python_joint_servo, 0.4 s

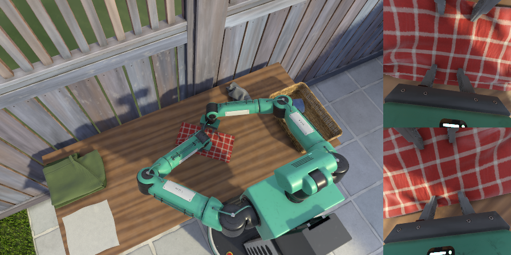R joints 77 8 -96 71 88 -75 -71, 613 54 815, -11 11 -99, 72 69 0, 50. L joints 79 40 -104 110 71 -67 29, 529 140 815, 9 -10 -99, -71 -70 0, 48. Torso joints 637. Base. Camera 34 459 2326, 39 -19 -90, -43 -90 1
right.servo_j([1.339, 0.142, -1.682, 1.235, 1.544, -1.308, -1.248])
right.gripper.move(0.050)
left.servo_j([1.381, 0.697, -1.809, 1.912, 1.233, -1.163, 0.499])
left.gripper.move(0.048)
torso.move(0.637)
base.move(0.000, 0.000, 0.000)

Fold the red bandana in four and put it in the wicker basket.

right.servo_j([1.338, 0.142, -1.683, 1.234, 1.543, -1.307, -1.249])
right.gripper.move(0.049)
left.servo_j([1.376, 0.717, -1.813, 1.931, 1.223, -1.160, 0.501])
left.gripper.move(0.051)
